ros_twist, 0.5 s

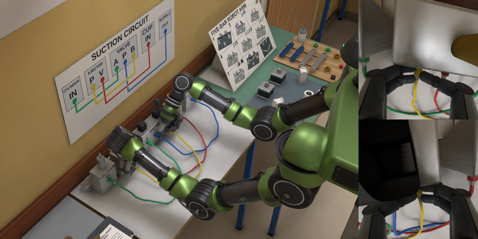R 688 -51 43, 7 -1 -100, -10 -99 0, 5, tips 0 -11 126, 12 12 132, -12 11 130. L 690 178 44, 6 1 -100, 9 -100 0, 5, tips 0 10 126, 12 -12 132, -12 -11 131. Base. Camera -97 996 1384, 41 -59 -70, -82 -57 0

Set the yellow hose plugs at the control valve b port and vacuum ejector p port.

right_twist: {linear: {x: 0.002, y: 0.000, z: -0.001}, angular: {x: 0.00, y: 0.00, z: 0.00}}
right_gripper: {position: 0.000}
right_thumb: {thumb_x: 0.000, thumb_y: 0.009, thumb_z: -0.008}
right_index: {index_x: 0.000, index_y: -0.008, index_z: -0.007}
right_middle: {middle_x: 0.000, middle_y: -0.008, middle_z: -0.006}
left_twist: {linear: {x: 0.002, y: 0.000, z: 0.000}, angular: {x: 0.00, y: 0.00, z: 0.00}}
left_gripper: {position: 0.000}
left_thumb: {thumb_x: 0.000, thumb_y: -0.008, thumb_z: -0.006}
left_index: {index_x: 0.000, index_y: 0.007, index_z: -0.005}
left_middle: {middle_x: 0.000, middle_y: 0.007, middle_z: -0.005}
cmd_vel: {linear: {x: 0.000, y: 0.000}, angular: {z: 0.000}}
